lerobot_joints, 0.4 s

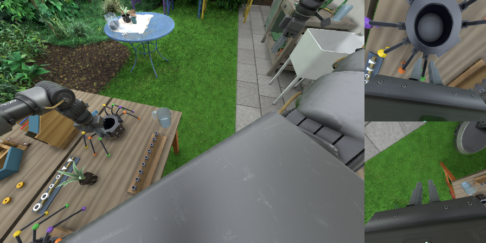R joints -15 129 -17 77 -55 48 -119, 395 -704 426, 12 7 -99, -54 84 0, 16. L joints 87 17 -109 70 -69 4 -58, 601 186 129, 0 -1 -100, -38 -93 1, 18. Torso joints 837. Base. Camera 110 -36 719, 46 -28 -84, -51 -86 0
{"right_j1.pos": -14.7, "right_j2.pos": 128.8, "right_j3.pos": -16.7, "right_j4.pos": 76.8, "right_j5.pos": -54.9, "right_j6.pos": 48.3, "right_j7.pos": -118.9, "right_grip.pos": 15, "left_j1.pos": 86.9, "left_j2.pos": 16.8, "left_j3.pos": -109.4, "left_j4.pos": 70.1, "left_j5.pos": -69.4, "left_j6.pos": 4.4, "left_j7.pos": -57.8, "left_grip.pos": 16, "t1.pos": 837.4, "forward.pos": 0.0, "left.pos": 0.0, "turn_left.pos": 0.0}

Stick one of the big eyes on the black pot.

{"right_j1.pos": -14.5, "right_j2.pos": 129.0, "right_j3.pos": -16.7, "right_j4.pos": 76.8, "right_j5.pos": -55.0, "right_j6.pos": 48.4, "right_j7.pos": -118.9, "right_grip.pos": 15, "left_j1.pos": 92.1, "left_j2.pos": 32.5, "left_j3.pos": -109.1, "left_j4.pos": 89.0, "left_j5.pos": -63.8, "left_j6.pos": 0.7, "left_j7.pos": -64.4, "left_grip.pos": 16, "t1.pos": 835.5, "forward.pos": -0.3, "left.pos": 0.0, "turn_left.pos": 0.0}
